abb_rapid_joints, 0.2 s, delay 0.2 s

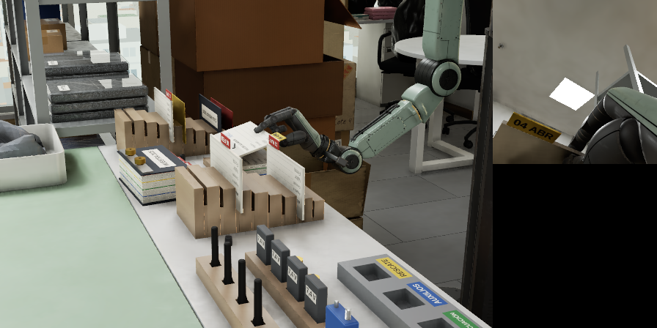R joints -30 -7 66 11 61 5, 526 235 106, 88 47 -11, 21 -16 96, 0, tips 20 47 148, 23 64 150, 8 54 76, -13 52 67. Torso joints 710. Base. Camera 286 1945 583, 15 -94 -31, -99 -16 -1
MoveAbsJ [-29.6,-6.9,66.1,10.9,61.0,5.1], vmax, fine, tool0;
g_MoveTo 0.0;
Set_thumb [19.5,47.5,147.6];
Set_index [22.6,64.1,149.9];
Set_middle [8.3,54.3,75.9];
Set_ring [-13.4,51.6,66.8];
Set_torso [709.6];
Set_base [0.0,0.0,0.0];

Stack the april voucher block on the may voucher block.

MoveAbsJ [-29.7,-6.8,65.7,10.9,61.3,5.2], vmax, fine, tool0;
Set_thumb [25.5,75.5,135.6];
Set_index [27.6,36.2,135.9];
Set_middle [8.3,54.4,76.0];
Set_ring [-13.4,51.7,66.8];
Set_base [0.1,0.0,0.0];
